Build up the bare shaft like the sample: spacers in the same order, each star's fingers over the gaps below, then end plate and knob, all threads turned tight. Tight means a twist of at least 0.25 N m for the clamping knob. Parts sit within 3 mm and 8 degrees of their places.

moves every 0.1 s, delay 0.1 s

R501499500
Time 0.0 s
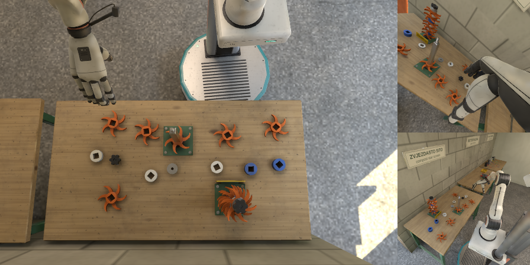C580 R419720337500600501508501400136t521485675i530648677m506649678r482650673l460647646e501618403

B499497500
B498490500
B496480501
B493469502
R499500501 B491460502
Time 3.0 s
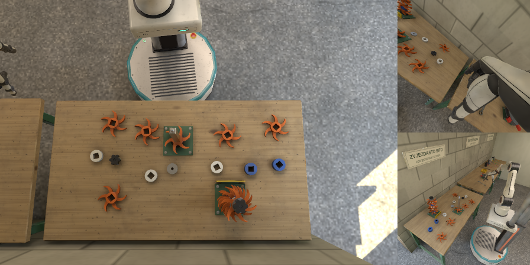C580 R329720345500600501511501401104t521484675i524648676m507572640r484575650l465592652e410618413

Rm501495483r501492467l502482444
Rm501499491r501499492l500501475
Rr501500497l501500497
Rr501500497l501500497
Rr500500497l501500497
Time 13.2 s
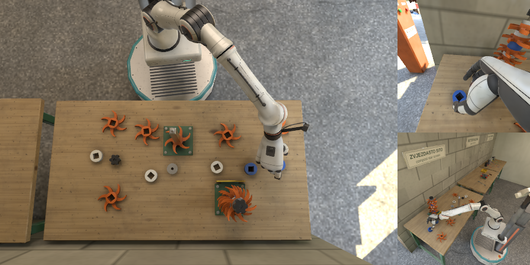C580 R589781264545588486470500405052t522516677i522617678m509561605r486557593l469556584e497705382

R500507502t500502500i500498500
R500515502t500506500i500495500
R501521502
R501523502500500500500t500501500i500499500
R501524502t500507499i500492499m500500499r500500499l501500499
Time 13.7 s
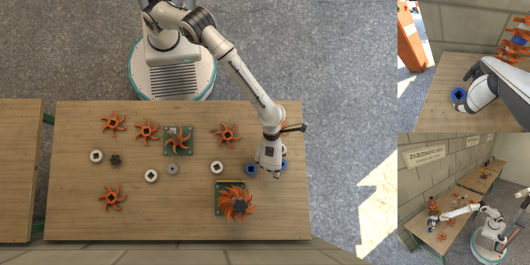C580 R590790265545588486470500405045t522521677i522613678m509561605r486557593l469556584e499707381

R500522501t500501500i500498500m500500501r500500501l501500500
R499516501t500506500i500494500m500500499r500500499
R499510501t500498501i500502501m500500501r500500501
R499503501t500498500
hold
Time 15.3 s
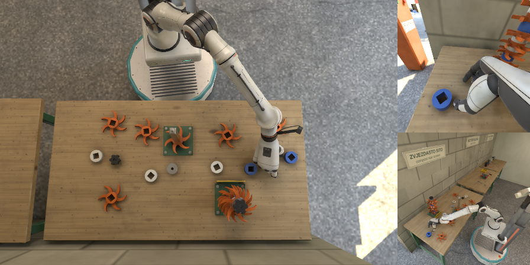C580 R590797265545588486470500405044t522521677i522612678m509561606r486557594l470556584e500708380

R509469507
R519470513
R529476518
R533486521
R523503515
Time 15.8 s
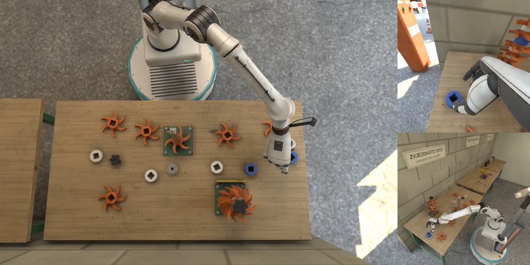C580 R600784271545588486470500405052t522516677i522617678m509561606r486557594l470556584e502707383

R509514507
R500512501
hold
hold
R499498501
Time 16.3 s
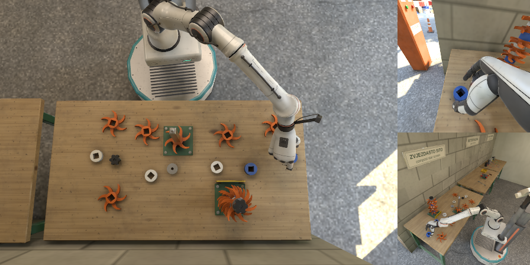C580 R604788274545588486470500405052t522516677i522617678m509561606r486557594l470556584e506710384

R499500501t500505500i500498500
R499505500t500506500i500496500
R499512500i500496500
R499517500t499500500i499500500
R500517500t500506499i500494499m500500498r500500499l500500499
R499513500t500501500i500498500m500501500r499500500l500499500
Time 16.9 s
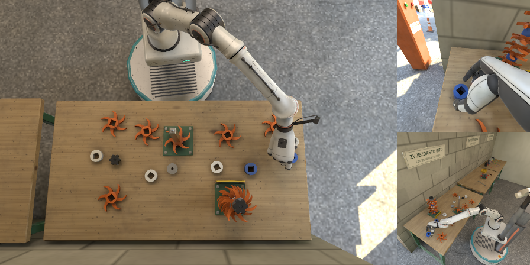C580 R604793274545588486470500405045t522521677i521614678m509561606r486557594l470556584e506711383

R499509501t500505500i500494500m500500499r500500499l500500499
R499503501t500498500i500501500m500500501r500500501l500500501
Rt500498500i500501500
hold
hold
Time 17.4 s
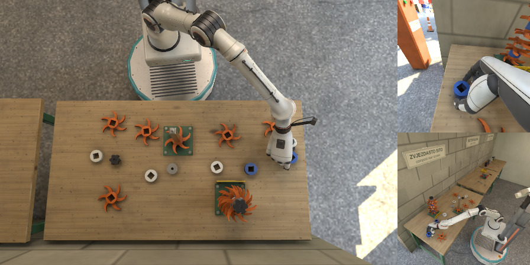C580 R604798274545588486470500405041t522523676i521610678m509562605r486557594l470556585e507713382

R499499501t500504500i500497500
Rt500509500i500491500
Rt500512500i500488500
R499499500t500503500i500496500r500500499l500500499
Rt501514497i502485497m500500497r500501497l501500497
Rt502529493i504471492m500499495r500500496l501500496
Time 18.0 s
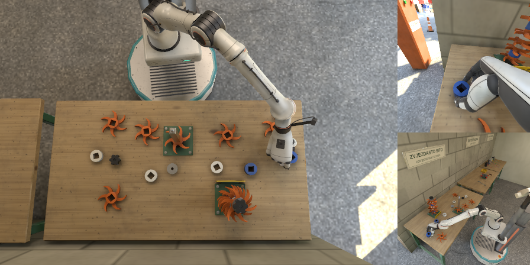C580 R604798273545588486470500405032t522530677i521604678m509562605r486557594l470556584e507713382

R499499501t503539489i505463488r500500496l501501496
Rm500500495r500500496l501501496
Rt503540488i504462488m500500495r500500496l501501496
Rm500500496r500500496
R499497501m500500496r499501496l500501497
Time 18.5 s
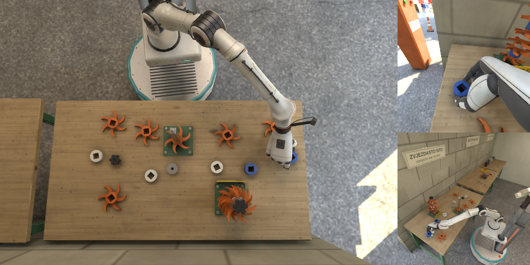C580 R604798274545588486470500405029t522532676i520602677m509561597r486557587l470557578e507713382

R499487501t503539488m500500496r499501496l500501497
R499474501t503538489i506464489m500500496r500501496l500501497
R498459501t503536490i506465490m500501497r500501497l500501497
R494453502i506466490m500501497r500502498
R486451503500502500500t502535490m500502498r499502498l500501499
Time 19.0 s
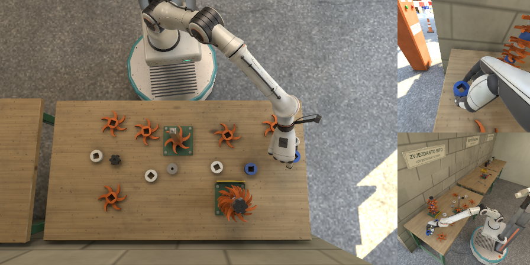C580 R603783274545588486470500405029t522532676i521602678m509562591r486559581l469559573e504708384

R476455505501504500500i505467491m500502498
R464463507501505500500r499502499
R455468508500506500500
R451475509500507500500
R449477509500508501500
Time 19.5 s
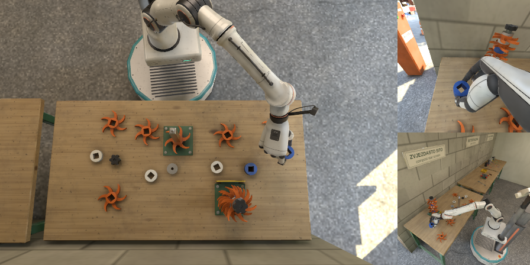C580 R587765276544588482462500408030t521532676i522602678m509564589r485561580l469559572e495696391

R448478509501508501500
R447477509501508501500
R448477509501508501500
R449478509501508501500
R448477509500508501500
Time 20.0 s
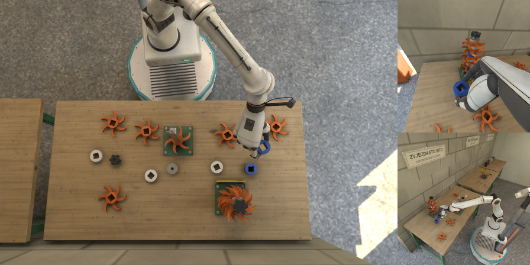C580 R556752281541588475447501415030t521532676i522602678m509564589r485561580l469559572e476682405

R449478509500508501500
R450478509501508501500t504535490
R449478509501508501500
R448477509501508501500
R448477509501508501500
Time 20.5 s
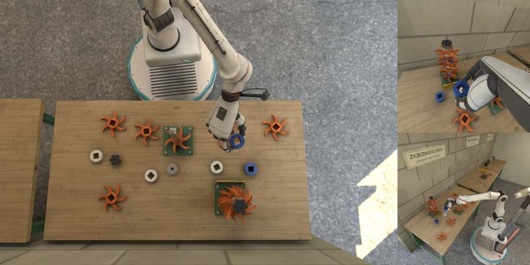C580 R529740285537588470436501423030t521532676i522602678m509564589r485561580l469559572e463677417

R448477509500508501500
R449478509500508501500
R449478509501508501500
R449478508501508501500
R449478508500508501500
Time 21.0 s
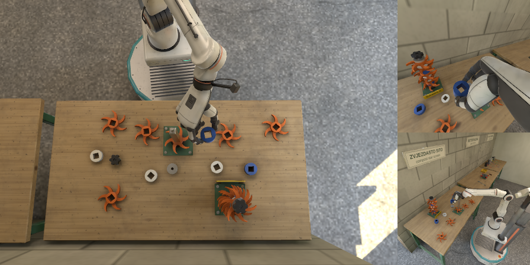C580 R501727290532588465425501433030t521532676i522602678m509564589r485561580l469559572e454675429

R450478508500508501500
R449478509501509501500
R452480508501508501500
R463491505500506501500
R475502503500504501500
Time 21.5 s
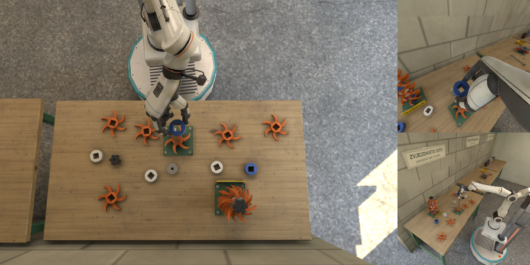C580 R476718293527588461417501444030t521532676i522602678m509564589r485561580l469559572e450676438

R489506501
R496502501
hold
Rt505535490
hold
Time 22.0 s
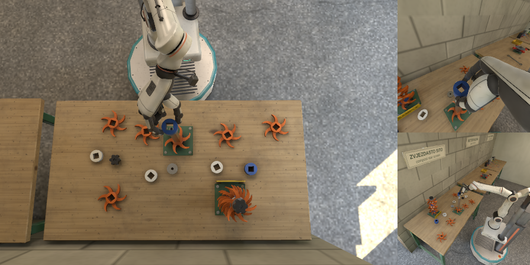C580 R473719294526588461416500445030t522532676i522602678m509564589r485561580l469559572e450676439

hold
R499500500
hold
R499500500
R500500500
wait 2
R500508501
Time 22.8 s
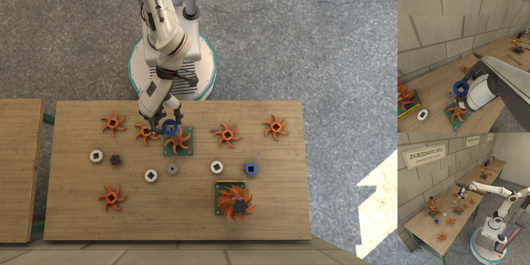C580 R473719294526588461416500445030t523532676i522602678m509564589r485561580l469559572e450676439

R500517501
R500522500
R500522500500499500500
R500520500
R499516501
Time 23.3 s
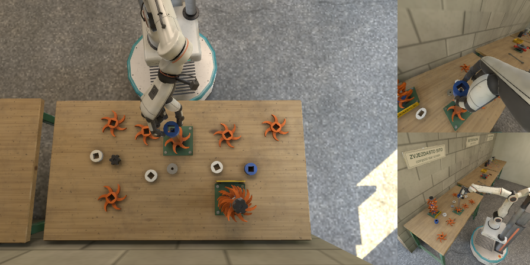C580 R474729293526589462417500444030t523532676i522602678m509564589r485561580l469559572e450676439

R499516501
R499521501
R499531500
R499541500
R499545500
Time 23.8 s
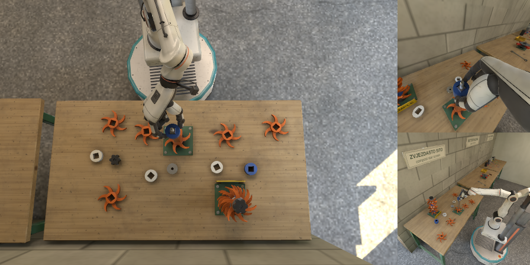C580 R474743294526589462417500444030t523532676i522602678m509564589r485561580l469559572e450676438

R499545500
R499544500
R500545500
R500545500500501500500t502535490
R499543500
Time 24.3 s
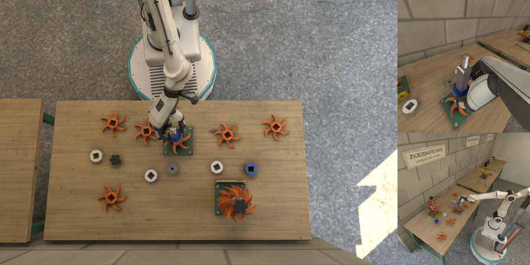C580 R474765294526589462417501444030t523532676i522602678m509564589r485561580l469559572e452675433

R499537500
R499528500
R499519500
R499511500
R499504500
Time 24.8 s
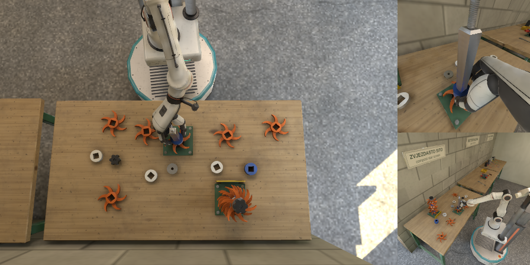C580 R474784294526589462417501444030t522532676i522602678m509564589r485561580l469559572e455675425

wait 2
Rt501518497i501483497
R499499500t499500500i500499500
Rt500499500i500501500
Rt500499500i500501500
Rt500499500i500502500
Rt500498500i500502500
Rt500491500i500509500m500498506r500497504l501498503
Rt500488500i500511500m500499508r501496505l501497505
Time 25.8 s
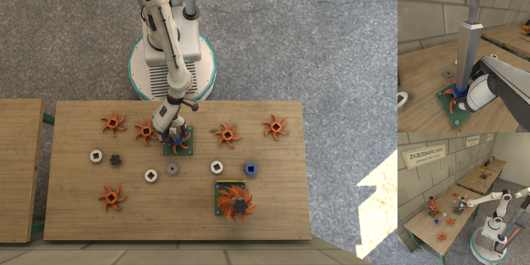C580 R474785294526589462417501445036t522528677i522605678m509564589r485561580l469559572e455675425

R500498501t500491500i500508500m500499508r500498509l501497508
R499491503t499497500m500500509r500499507
R496482506500501500500m500500508r500500506l500500504
R486481517500504500500m500500506l500500502
R475485530500507500500r500500503l501500503
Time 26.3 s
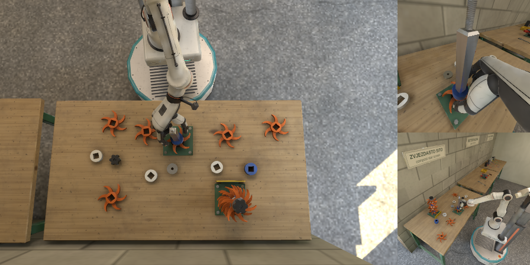C580 R472780295526588461416500446050t521517677i522615678m509562604r486557591l469556582e453675431

R464492531500509500500l501500502
R455498523501511501500l501500502
R450503514502513501500
R448504509502514501500
R448505508501515501500
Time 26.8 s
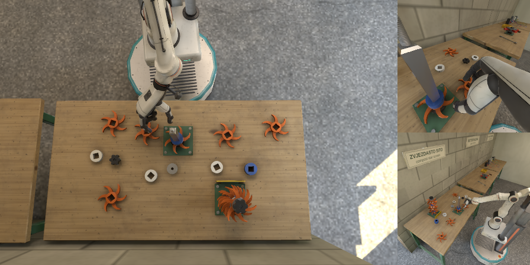C580 R453777307519589458408501461050t521517677i522615678m509562605r486557593l470556584e450676442

R449505508501516501500
R448505507501517501500
R449504507502518501500
R447505507502519502500
R448505507501518502500
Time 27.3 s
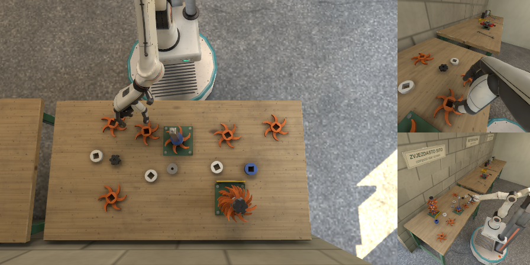C580 R422780311505590457400502492050t521517677i522615678m509562605r486557594l470556585e453675437

R450507507501518501500
R453510507501517501500
R466515504501513501500
R481519502501507502500
R493514501500503502500
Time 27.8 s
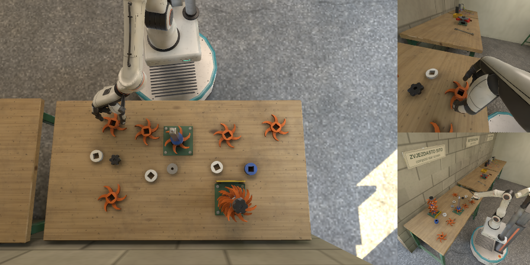C580 R399785314494591458402502518050t521517677i522615678m509562605r486557594l470556585e452675428

hold
hold
hold
R500506500t500502500i499499500
R500513499t500505500i499495500
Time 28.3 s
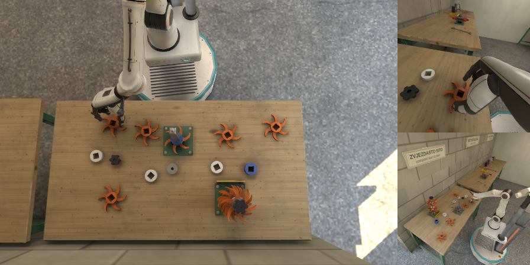C580 R397788314492591458402500520050t521517677i522615678m509562605r486557594l470556585e452675424

R500518500
R500518500t500505500i500495500
R500514500i501496500
R500509501t501511499i502489499m500500497r500500497l500500497
R500503501t500501500i500498500m499500500r500500501l500499500
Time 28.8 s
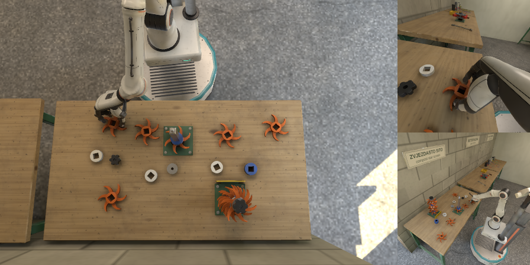C580 R397797314492591458402500520040t521524677i522608678m509562605r486557593l470556585e451676418

Rt500498500i499503500m500500501r500500501l500500501
Rm500500502
hold
R500500500t500504500i500497500
Rt500510500i500491500
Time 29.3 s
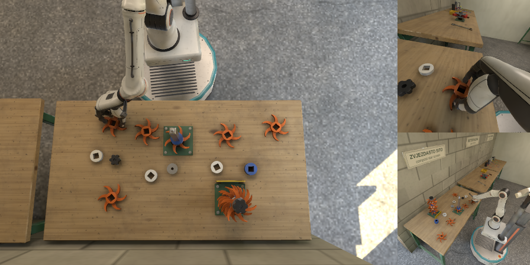C580 R397798314492591458402500520040t521524677i521608678m509562605r486557594l470556585e451676418

R500501500t500513500i500488500
Rt500504499i500496499
Rt501515497i502486497m500500497r500500497l501500497
Rt502529492i504472492m500499495r500500496
Rt503538488i505463488r500500496l501501496
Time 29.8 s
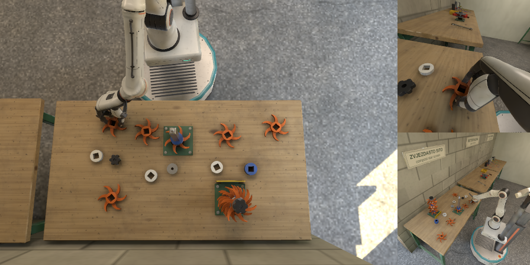C580 R397798314492591458402500520026t521534676i522600678m509562604r486557592l470556583e451676417

Rm500500495r500500496l501501496
Rt504538488i505462488m500500495r500500496
Rm500500496r500501496l500501497
Rm500500496r500501496l500501497
Ri506464488m500500496r500501496l500501497
